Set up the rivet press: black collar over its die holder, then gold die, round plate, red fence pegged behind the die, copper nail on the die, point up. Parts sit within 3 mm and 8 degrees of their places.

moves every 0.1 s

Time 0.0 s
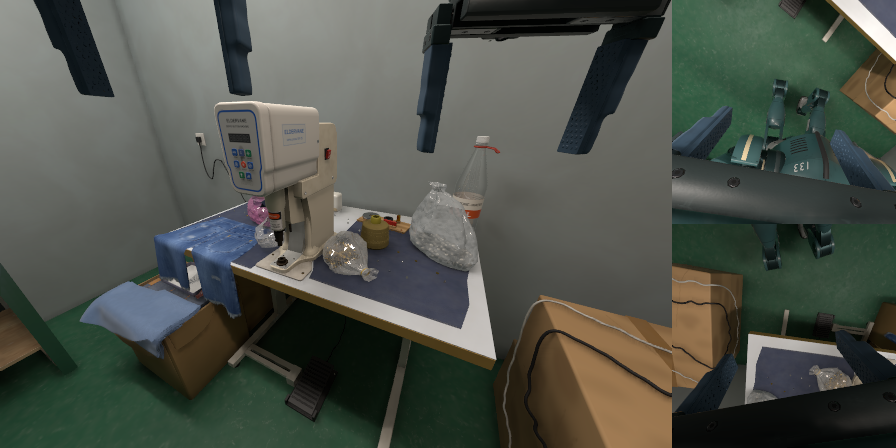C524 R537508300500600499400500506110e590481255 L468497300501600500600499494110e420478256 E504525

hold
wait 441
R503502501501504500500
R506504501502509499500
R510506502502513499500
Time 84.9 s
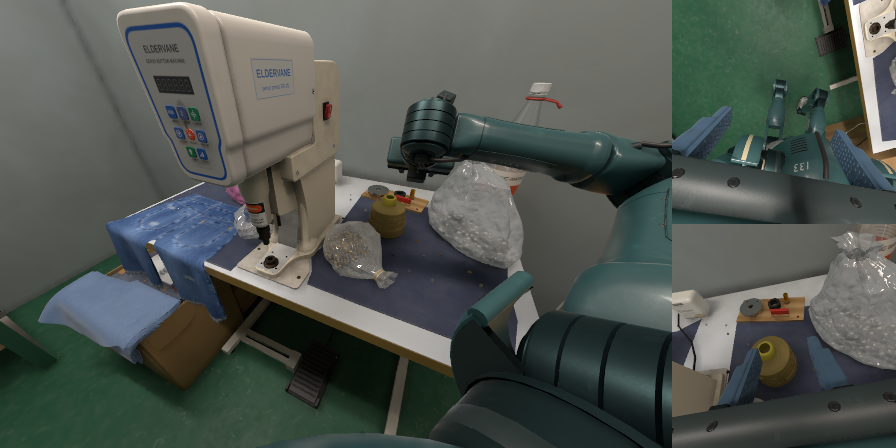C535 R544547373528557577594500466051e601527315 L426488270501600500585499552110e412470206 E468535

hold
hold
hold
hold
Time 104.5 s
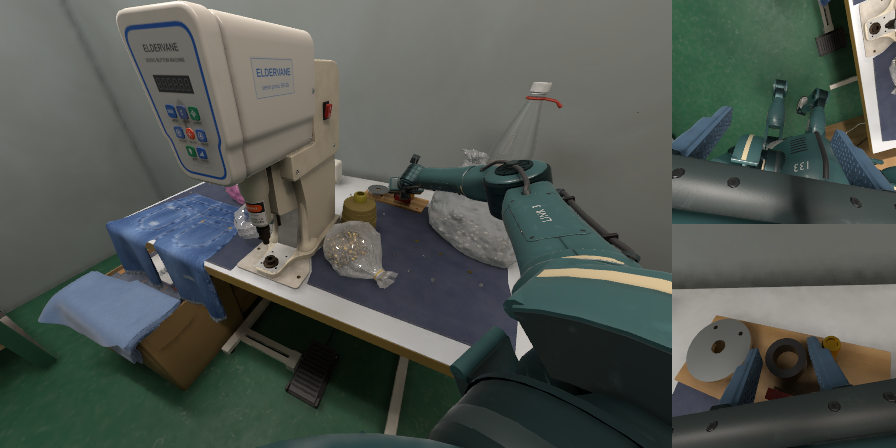C535 R560597448510562578599500487051e573540336 L426488270501600500585499552110e412470206 E468535

hold
hold
hold
hold
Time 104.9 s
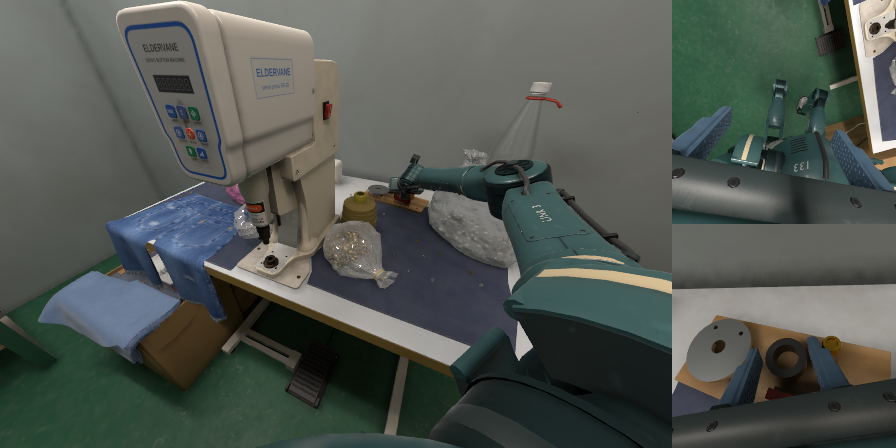C535 R560597448510562578599500487051e573540336 L426488270501600500585499552110e412470206 E468535

hold
hold
hold
hold
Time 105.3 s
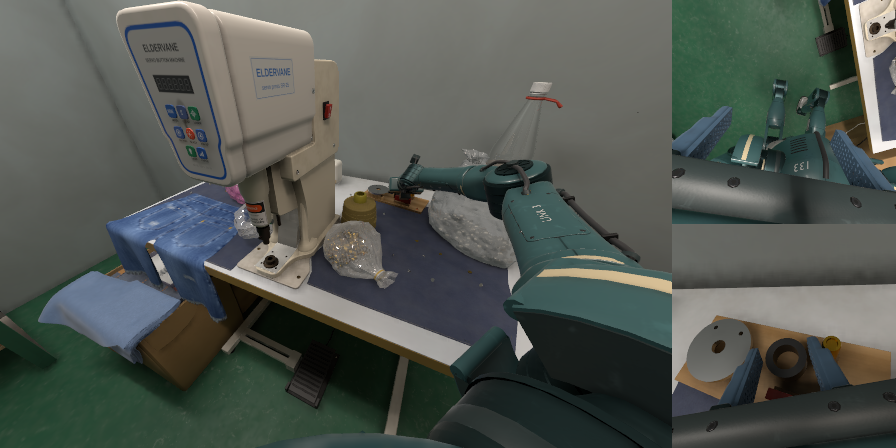C535 R560597448510562578599500487051e573540336 L426488270501600500585499552110e412470206 E468535

hold
hold
hold
hold
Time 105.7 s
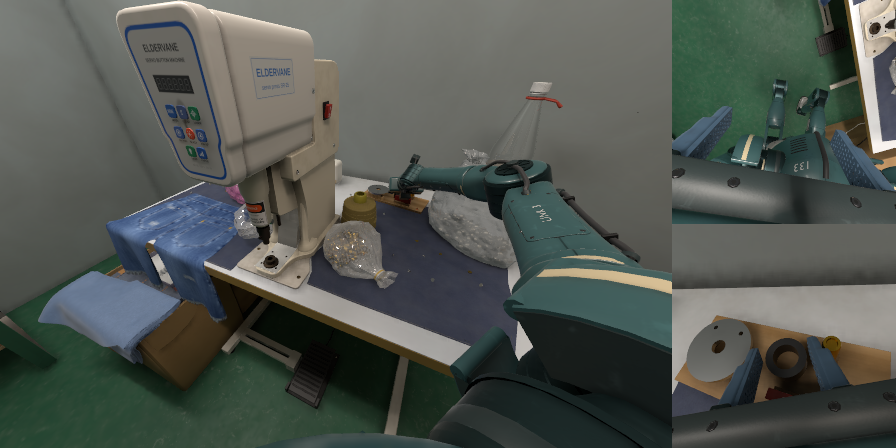C535 R560597448510562578599500487051e573540336 L426488270501600500585499552110e412470206 E468535

hold
hold
R500500500500499500460
R500500500500499500460
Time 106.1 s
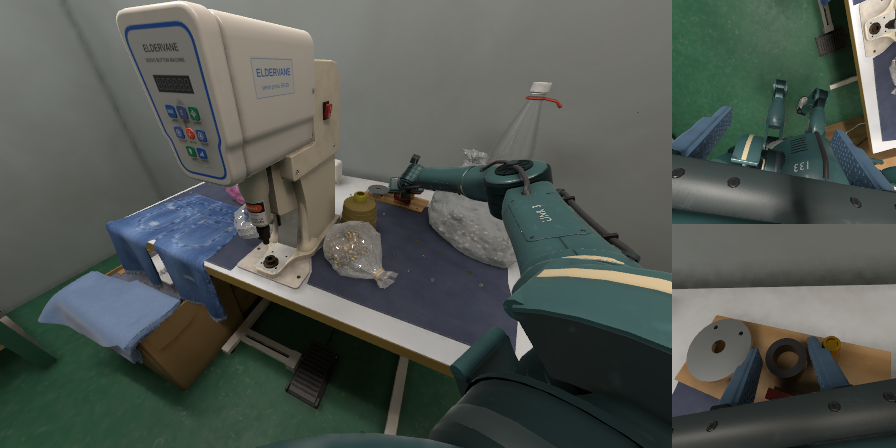C535 R560597448510562578599500487051e573540336 L426488270501600500585499552110e412470206 E468535

R500500500500500500460
hold
R500500500
hold
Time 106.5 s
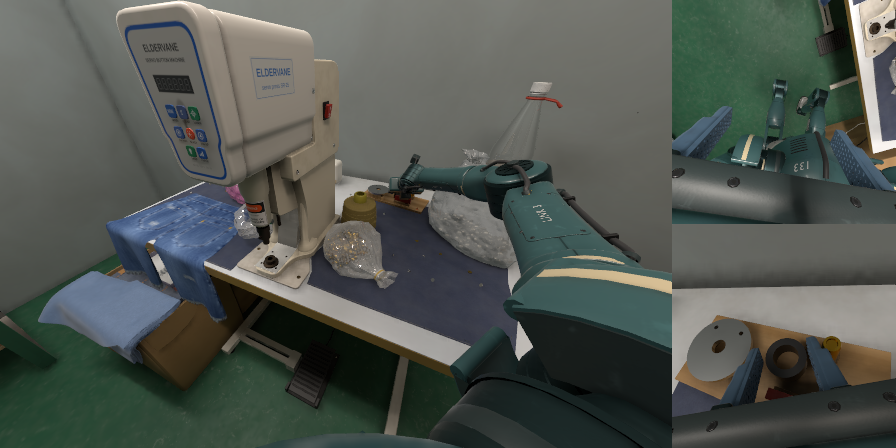C535 R560597448510562578599500487044e573540336 L426488270501600500585499552110e412470206 E468535

R500500500500500500460
R500500500500500500490
R500500500500500500490
R500500500500500500490
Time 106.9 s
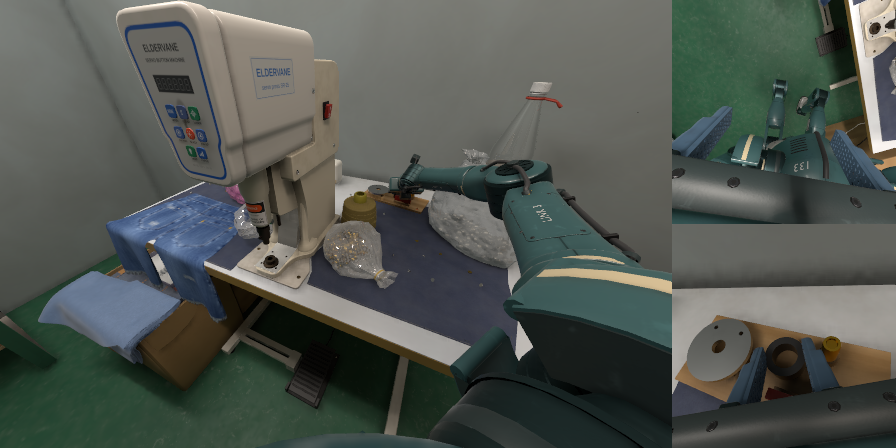C535 R560597448510562578599500487039e573540336 L426488270501600500585499552110e412470206 E468535

hold
hold
hold
hold
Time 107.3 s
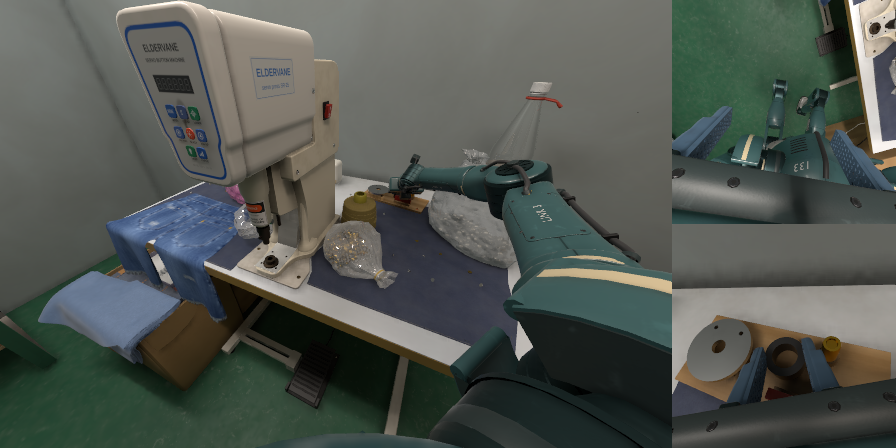C535 R560597448510562578599500487039e573540336 L426488270501600500585499552110e412470206 E468535

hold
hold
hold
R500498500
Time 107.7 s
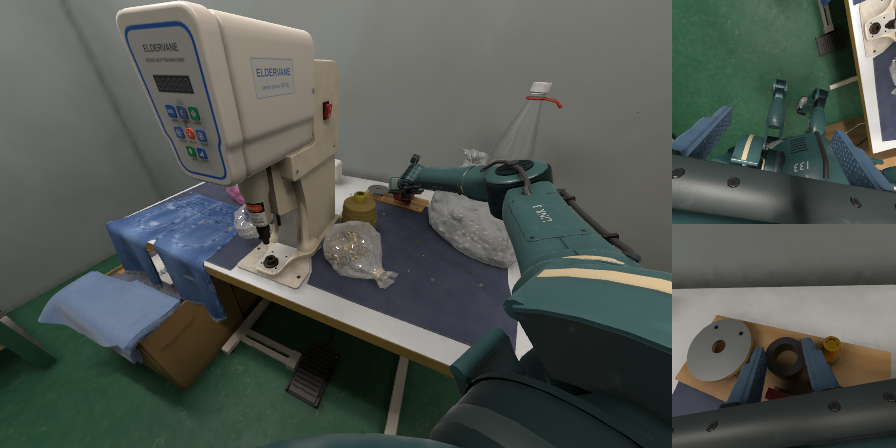C535 R560597448510562578599500487039e573540336 L426488270501600500585499552110e412470206 E468535

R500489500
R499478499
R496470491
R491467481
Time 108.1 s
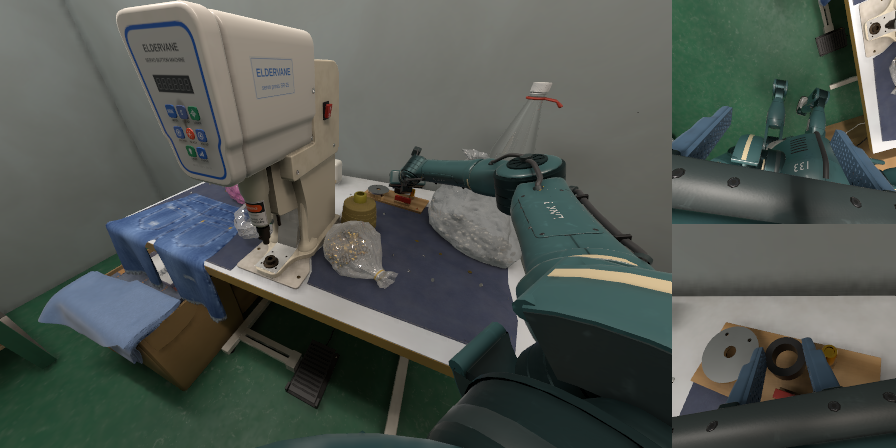C535 R559589446510562578599500487040e577536334 L426488270501600500585499552110e412470206 E468535

R484469470500499500500e527482484
R478473462
R477476458500499500500
R476476457
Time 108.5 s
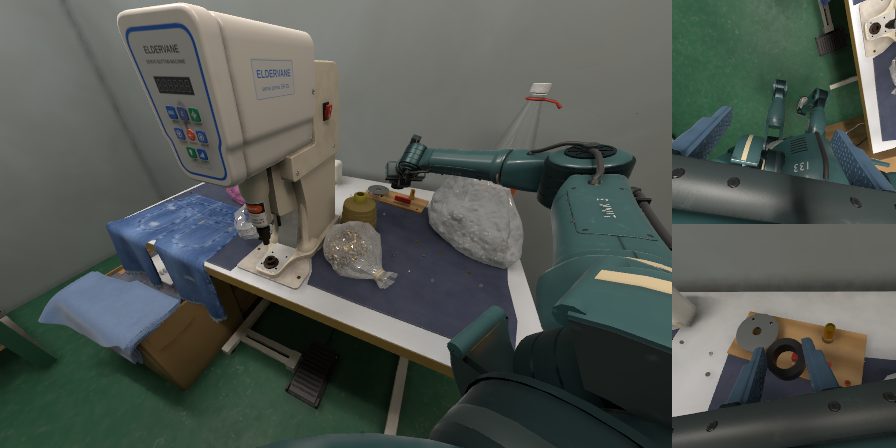C535 R551578431509562578599500489039e588531327 L426488270501600500585499552110e412470206 E468535

R476475457500499500500
R476476457
R476478457500499500500
R475480457
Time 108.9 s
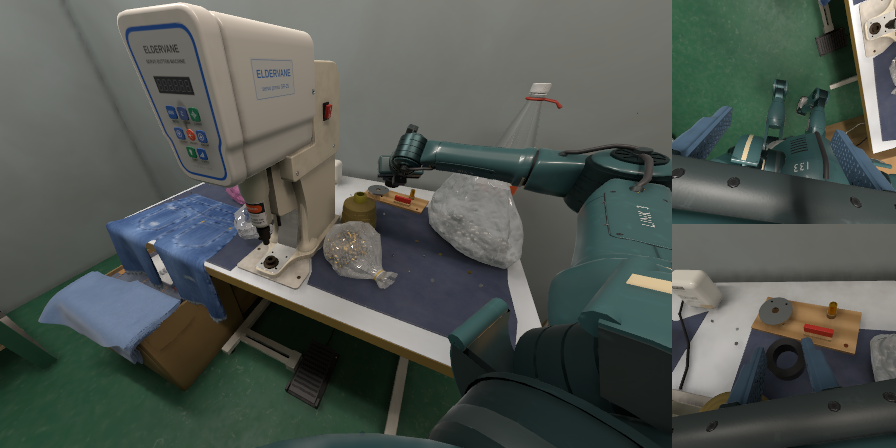C535 R541567412508561579600500490039e595531322 L426488270501600500585499552110e412470206 E468535

R472483456e503495497
R470488456e498491501
R468493455499499500500e492491505
R467497456e489490508
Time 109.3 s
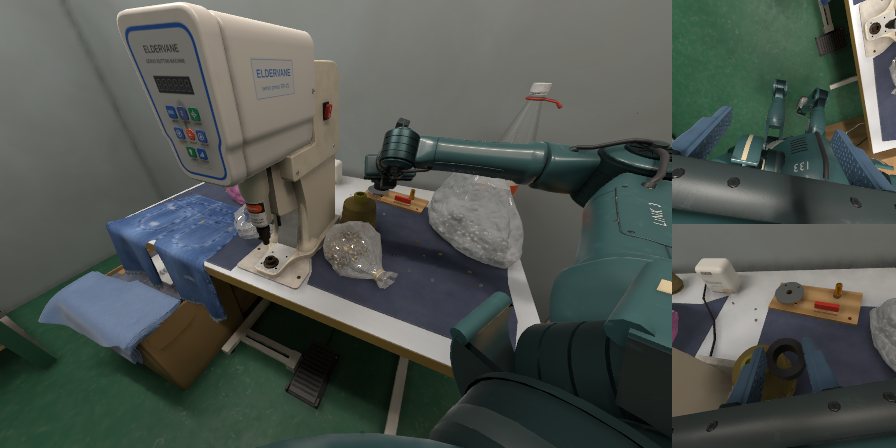C535 R529561393507561579600500491039e594529322 L426488270501600500585499552110e412470206 E468535

R465500456500499501500e483487511
R464501457
R465502457
R464503456
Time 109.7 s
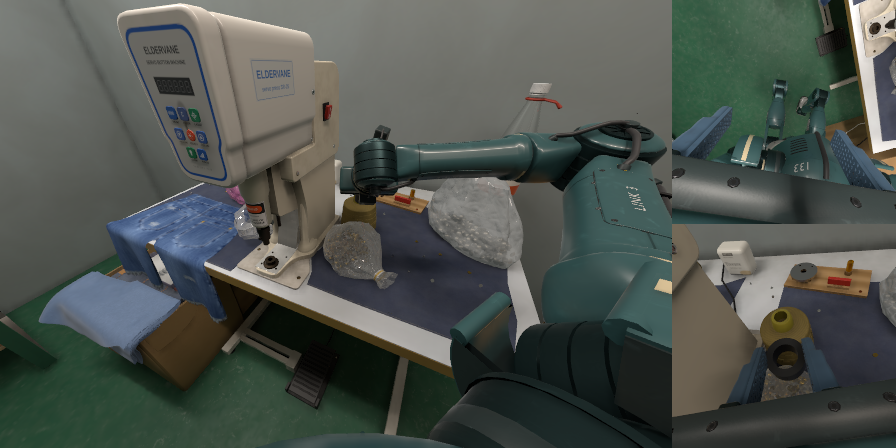C535 R514561375506561579600500492039e585523327 L426489270501600500585499552110e412470206 E468535

R465503456499499500500e461481516
R465503456e456480515
R465502457e450483514
R463505458499499500500e444480510
